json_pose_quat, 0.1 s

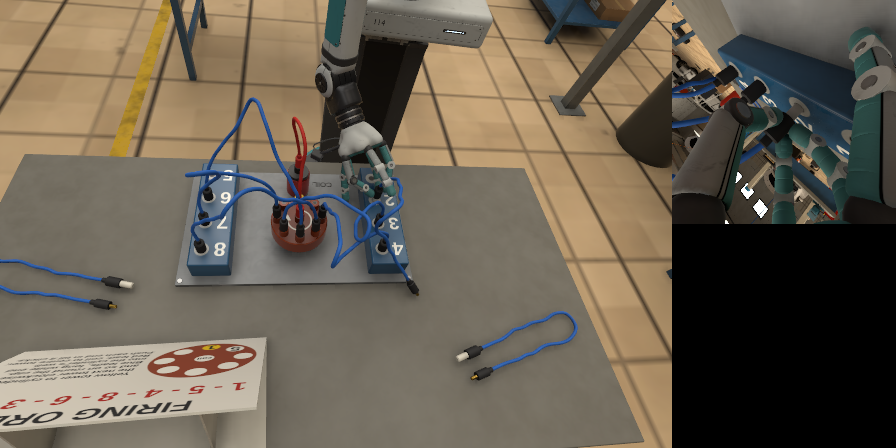R 520 -36 894, 65 45 -61, -60 80 -5, 15, tips 0 -16 145, 89 -29 146, 7 11 145, -10 14 147, -89 -29 146. Base. Camera 1037 -193 1537, -54 9 -84, -2 99 12
{"arm": {"position": [0.520, -0.036, 0.894], "rotation": [0.423, -0.296, 0.848, 0.116], "gripper": 0.015, "thumb": [0.000, -0.016, 0.145], "index": [0.089, -0.029, 0.146], "middle": [0.007, 0.011, 0.145], "ring": [-0.010, 0.014, 0.147], "little": [-0.089, -0.029, 0.146]}, "base": [0.000, 0.000, 0.000]}

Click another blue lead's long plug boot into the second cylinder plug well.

{"arm": {"position": [0.519, -0.036, 0.893], "rotation": [0.403, -0.300, 0.858, 0.108], "gripper": 0.000, "thumb": [0.000, -0.009, 0.142], "index": [0.089, -0.029, 0.145], "middle": [0.005, 0.007, 0.142], "ring": [-0.005, 0.007, 0.143], "little": [-0.089, -0.028, 0.146]}}
